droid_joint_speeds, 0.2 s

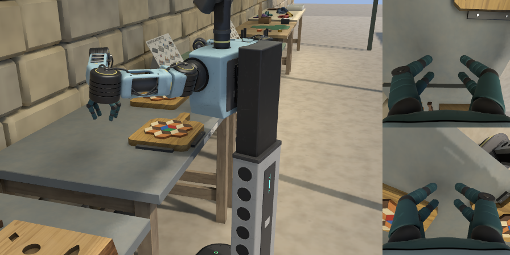R joints 71 87 -70 116 -91 91 73, 393 -388 115, 0 0 -100, -71 70 0, 31, tips 19 -24 131, 19 23 131, -19 23 131, -19 -24 131. L joints 108 75 -99 123 -82 95 -116, 391 287 171, 0 0 -100, -96 -28 0, 50, tips 19 33 132, 19 -33 131, -19 -33 131, -19 33 131. Torso joints 709. Base. Camera -699 1342 672, 52 -78 -35, -84 -55 -1

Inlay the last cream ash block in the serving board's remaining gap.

done
